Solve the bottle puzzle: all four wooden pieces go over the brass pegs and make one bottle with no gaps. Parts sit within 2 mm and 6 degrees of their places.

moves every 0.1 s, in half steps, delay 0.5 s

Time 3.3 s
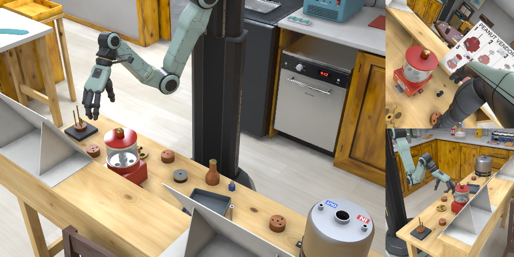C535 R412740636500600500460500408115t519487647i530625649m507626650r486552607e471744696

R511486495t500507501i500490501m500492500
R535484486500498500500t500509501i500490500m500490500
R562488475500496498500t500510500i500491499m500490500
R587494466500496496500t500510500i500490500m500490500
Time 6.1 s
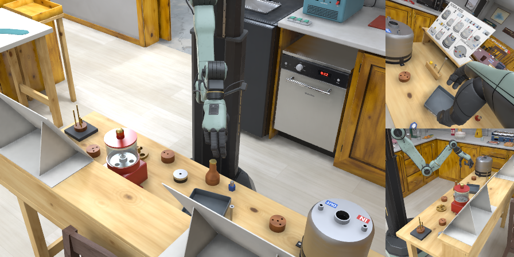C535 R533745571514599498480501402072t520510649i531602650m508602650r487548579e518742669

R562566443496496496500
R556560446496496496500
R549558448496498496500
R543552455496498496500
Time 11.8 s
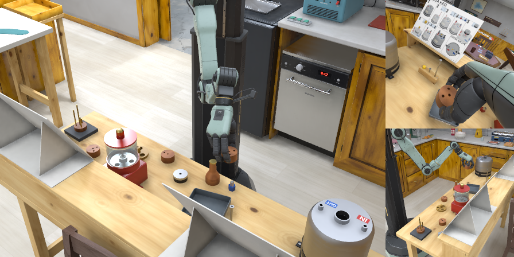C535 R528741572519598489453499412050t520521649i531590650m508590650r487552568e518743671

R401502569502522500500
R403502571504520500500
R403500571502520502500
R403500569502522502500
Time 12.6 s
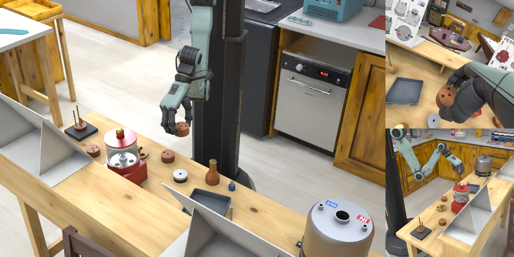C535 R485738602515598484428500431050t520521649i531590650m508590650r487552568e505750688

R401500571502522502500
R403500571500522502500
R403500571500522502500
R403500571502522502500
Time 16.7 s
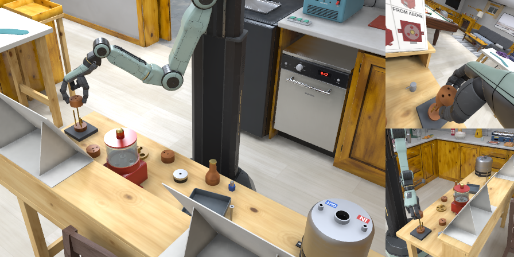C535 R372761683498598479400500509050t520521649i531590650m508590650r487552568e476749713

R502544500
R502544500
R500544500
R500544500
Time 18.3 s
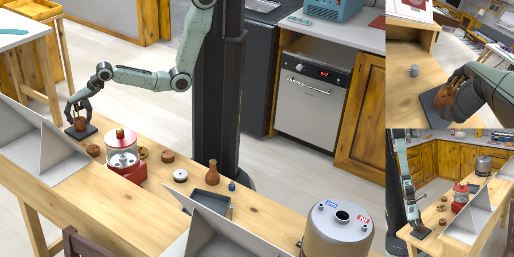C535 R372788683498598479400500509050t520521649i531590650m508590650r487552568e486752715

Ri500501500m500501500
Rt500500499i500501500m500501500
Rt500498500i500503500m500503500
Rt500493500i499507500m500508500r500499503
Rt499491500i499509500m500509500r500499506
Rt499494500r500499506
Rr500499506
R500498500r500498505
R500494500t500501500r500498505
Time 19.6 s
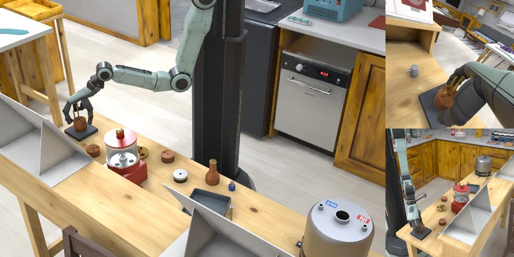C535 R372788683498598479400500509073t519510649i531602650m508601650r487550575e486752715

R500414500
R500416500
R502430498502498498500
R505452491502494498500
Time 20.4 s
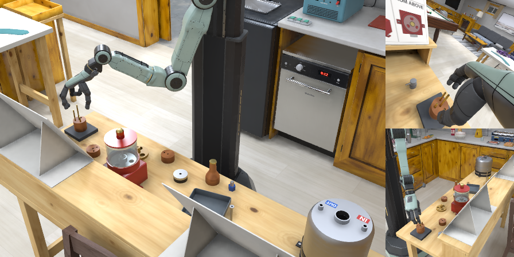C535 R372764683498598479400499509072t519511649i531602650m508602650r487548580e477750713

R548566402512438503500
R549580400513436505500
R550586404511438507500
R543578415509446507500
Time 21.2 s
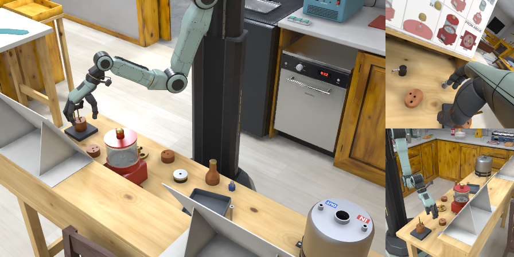C535 R387774655503600495415500447072t519511649i531602650m508602650r487548580e482751708

hold
R500500500498500500500
hold
R500502500
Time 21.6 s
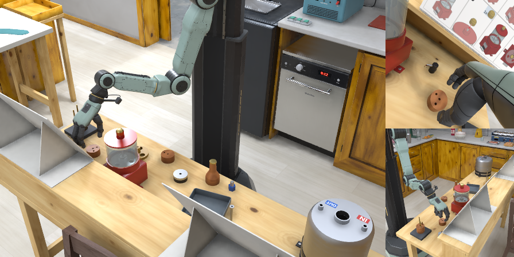C535 R393786642500600501433501426072t519511649i531602650m508602650r487548580e483751706

R500504500
R500512500
R500526500
R500538500
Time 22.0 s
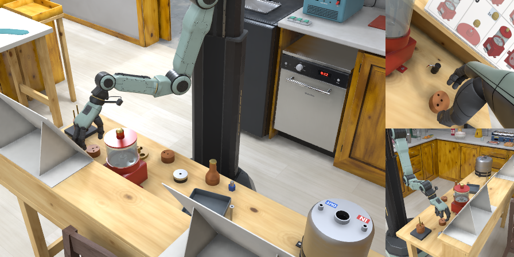C535 R393787642500600500433500425072t519511649i531602650m508602650r487548580e484751706

R500542500
R500536500t500503500i500498500m500497500
R500524500t500506500i500495500m500494500
R500512500t500509500i500492500m500491500
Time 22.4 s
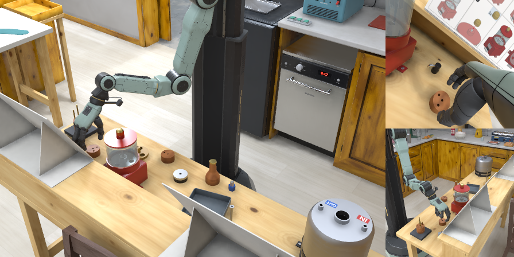C535 R393789642500600500433500425072t519511649i531602650m508602650r487548580e484751707

Rt500511500i500490500m500490500
Rt500509500i500490500m500495500
Rt500498500i500495500
Rt500504499i500498499m500497499r500500499
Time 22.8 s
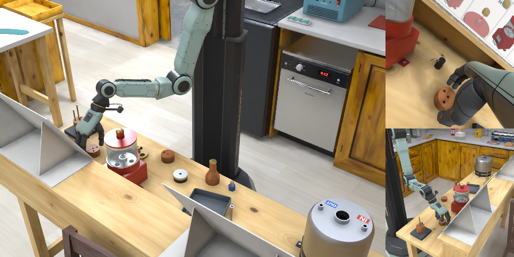C535 R393796642500600500433500425071t519511649i531602650m508601650r487548580e485751707

Rt501513498i499495499m500493498r500500497
Rt502522496i499492498m500491497r500500496
Rt502520497r500500496
Rt502521497i499489499m500489498r500500497
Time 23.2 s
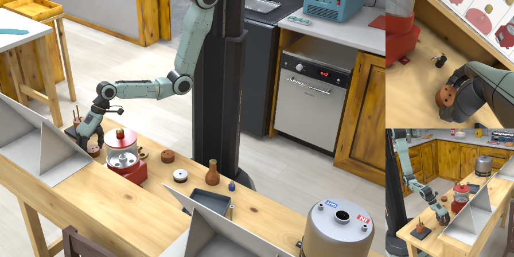C535 R393798642500600500433500425053t519520649i531592650m508592650r487548580e486752707

R500498500i499489499r500500497
R500494500r500500497
R500482500r500501497
R500460502500502500500r500501497
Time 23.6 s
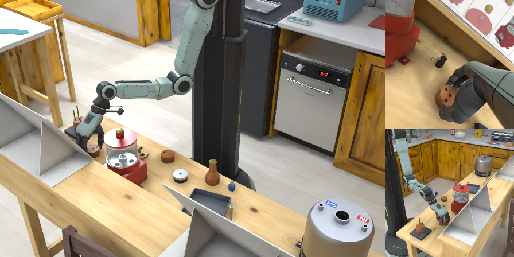C535 R393798642500600500433500425051t519521648i531591650m508590650r487548577e486752707

R497436506500506500500
R492420517500518500500r500501497
R485412528500532500500
R478408543502548498500
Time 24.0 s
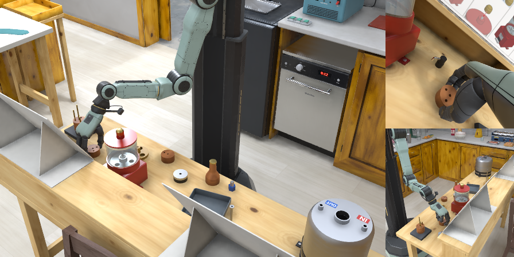C535 R393797642500600500433500425050t520521649i531591650m508590650r487548573e486752707

R473408551502560498500r499502499
R470408556500564500500
R468408558502566500500
R470416558502566498500
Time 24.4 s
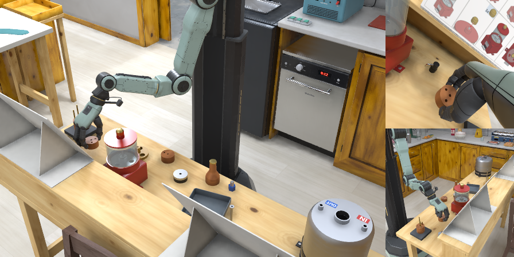C535 R393785644500600499429499430050t520521649i531591650m508590650r487550569e485751707

R470428556502566500500
R468452558502568500500
R468476558502568500500
R470498558502566500500
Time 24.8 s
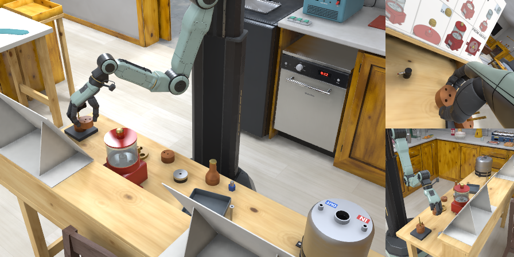C535 R386762656500600499404499471050t520521649i531591650m508590650r486552567e478749703

R472518555504562498500
R473536549504556498500
R478546539502546500500
R486536524502528502500
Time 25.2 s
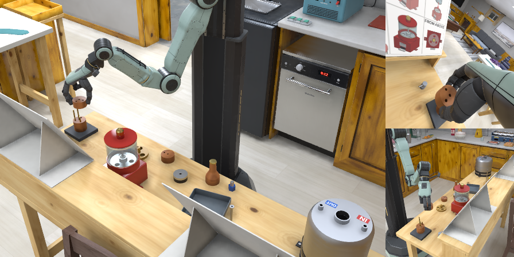C535 R380749669500600498402500521050t520521649i531591650m508590650r486552567e470744699

R495520513502512502500
R500508504
R500502500500502500500
hold
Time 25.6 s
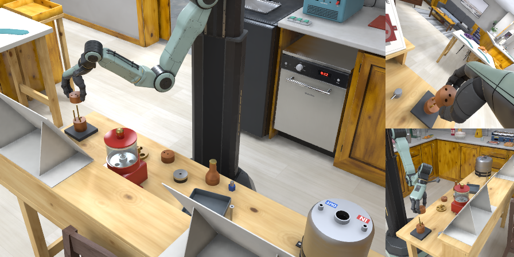C535 R373754680501600499421501561050t520521649i531591650m508590650r486552567e465742698

hold
R500506500
R502512500
R502514500
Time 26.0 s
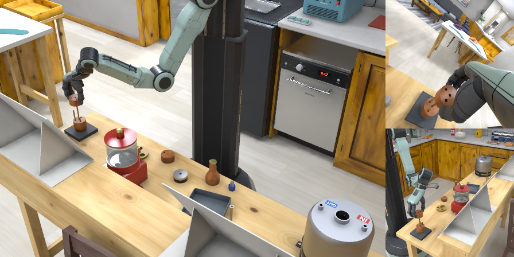C535 R372758682500600500427500569050t520521649i531591650m508590650r486552567e465742698

R500512500
R500514500
R500518500
R500526500
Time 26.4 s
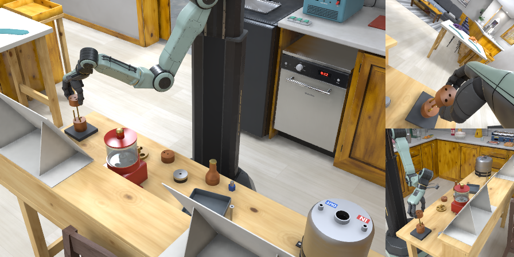C535 R372759682500600500428500569050t520521649i531591650m508590650r486552567e466742698

R500534500
R500540500
R500542500
R500542500
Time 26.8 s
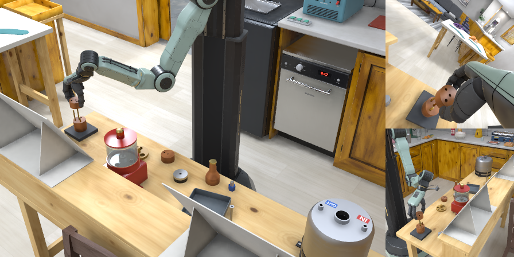C535 R372763682500600500428500569050t520521649i531591650m508590650r486552567e467743699

R500540500
R500536500
R500526500
R500516500
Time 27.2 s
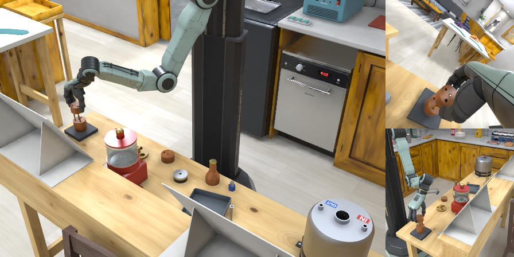C535 R372770682500600500428500569050t520521649i531591650m508590650r486552567e470745700

R502510500
hold
R500502500
hold
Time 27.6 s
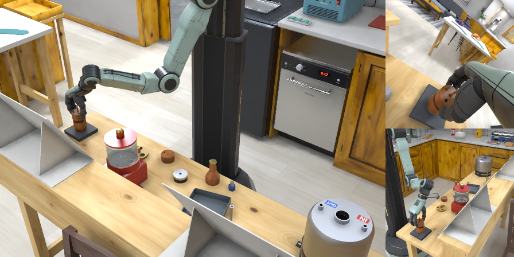C535 R372778682500600500428500569050t520521649i531591650m508590650r486552567e471745701

hold
Rt501511499i499495500m500495499
R500500500t500499500i500499500m500499500
Ri500501500m500501500
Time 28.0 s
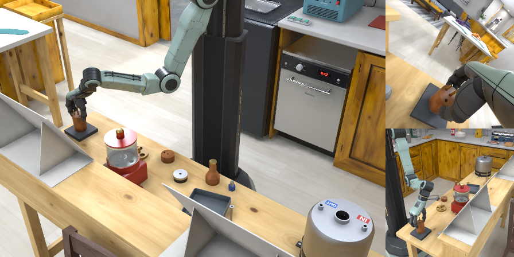C535 R372780682500600500428500569052t520519649i531591651m508590650r486552567e472746701

hold
Rt500501500i500501500m500501500
Rt500499500i500501500m500501500
Rt500496500i500505500m500505500r500500501
Rt500492500i500508500m500509500r500498505
Ri500508500m500509500r500499506
Rr500499506
Rt500499500r501499506
R500498500r501498505
R500492500r500498504
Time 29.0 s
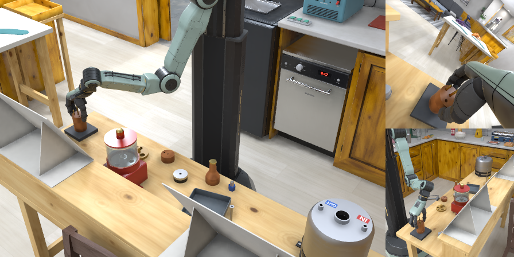C535 R372781682500600500428500569057t519517649i531594650m508593650r486552567e472746701

R500476500
R500454500r500500501
R500434500
R500422500
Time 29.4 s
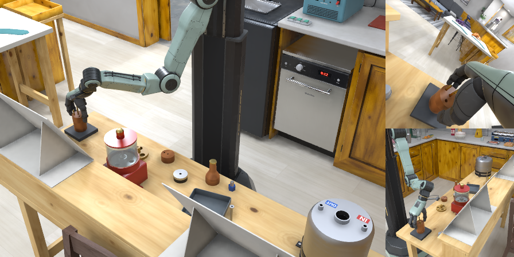C535 R372781682500600500427500569072t519510649i531602650m508602650r486550576e472746701

R502428500
R506444497500498498500
R519466492500494498500
R542484479502488500500
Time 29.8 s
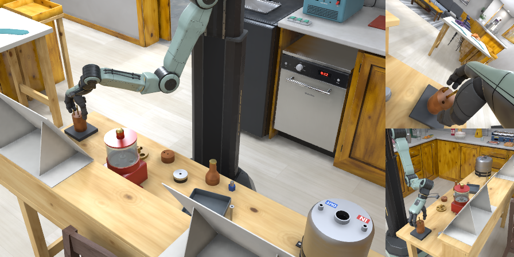C535 R372773682500600500427500569072t519510649i531602650m508602650r486548579e470745700

R567496467502480500500
R590500456500476500500
R603500451500472500500
R607502448500470498500
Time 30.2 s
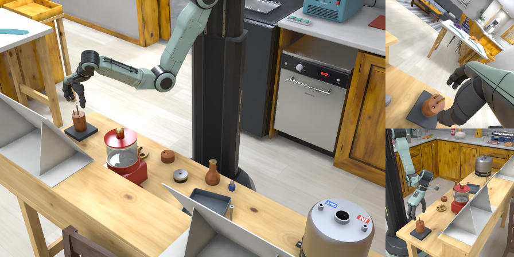C535 R373759682500600499427500568072t519510649i531602650m508602650r487548579e467743698

R607502448500470498500
R607502446500470498500
R609502446500470498500
R609500446500470496500
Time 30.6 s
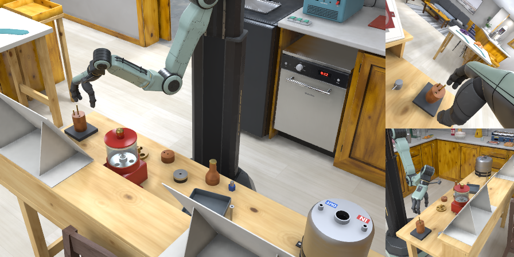C535 R389758674499600500417499556072t519511649i531602650m508602650r487548579e480749700

R609504448500468496500
R607510448498468498500
R607526446498470498500
R607548446500470496500
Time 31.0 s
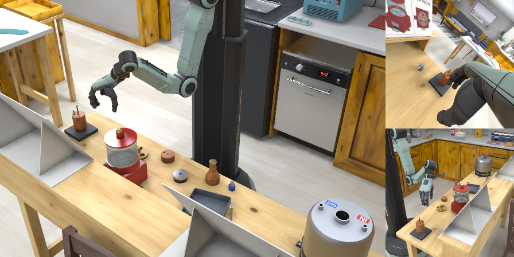C535 R413758663499600501406498535072t519511649i531602650m508602650r487548579e495753704

R607570446500470496500
R607586446498470498500
R603588449498470498500
R592578456498474496500
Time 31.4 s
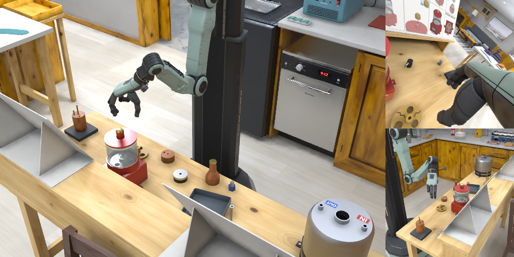C535 R437759651498600500401498512072t519511649i531602650m508602650r487548579e506755711

R569560466498480496500
R540538480498488496500
R519518490
R506506495500498498500
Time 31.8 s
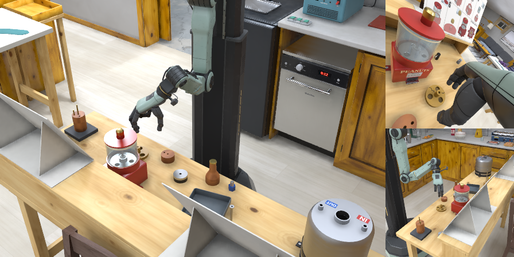C535 R458772641498600501400499493072t519511649i531602650m508602650r487548579e511756720

R500502500
hold
hold
R504504498
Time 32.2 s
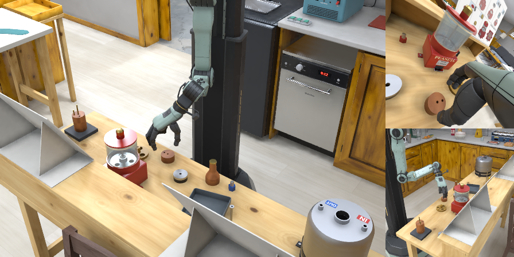C535 R473785634499600500402499478072t519511649i531602650m508602650r487548579e512756726

R508510495
R506524495
R502536498
R500542500
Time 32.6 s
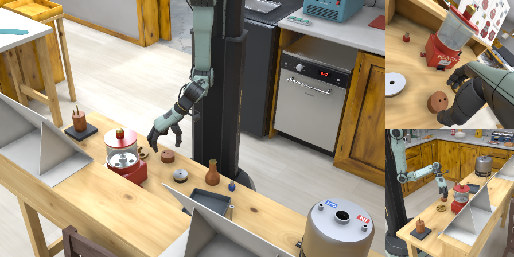C535 R474786634500600500403500477072t519511649i531602650m508602650r487548579e512756726

R500540500t500501500i500499500m500498500
R500528500t500505500i500496500m500494500
R500514500t500508500i500493500m500491500
Rt500510500i500490500m500490500
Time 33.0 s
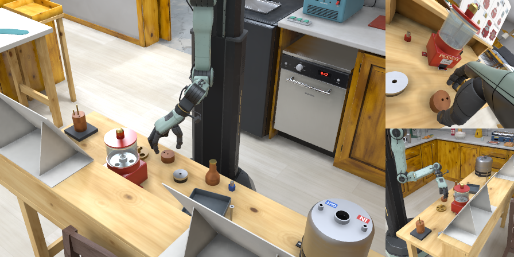C535 R475790633500600500403500477072t519511649i531602650m508602650r487548579e512756727

Rt500511500i500489500m500494500
R500500500t500503500i500495500m500494500
Ri499498499m500497499
Rt501510499i499494499m500494498r500500498
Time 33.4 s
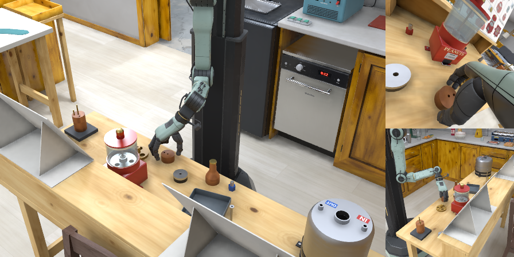C535 R475797633500600500403500477066t519513649i531599650m508598650r487548579e512756728

Rt502519497i499491498m500492497r500500496
Rt502521496i499490498m500491497
Rt501522496i499489498m500489497r500500497
Rr500500497
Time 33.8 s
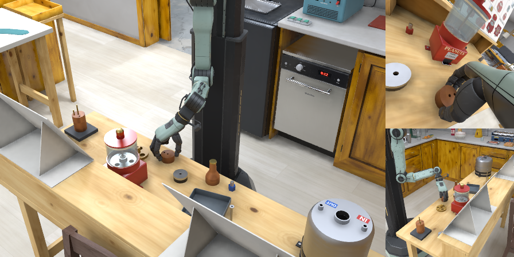C535 R474798633500600500403500477053t519519649i531591651m508590651r487548579e512756728

R500494500r500500497
R500484500r500501497
R498462502r500501497
R490438505500498500500
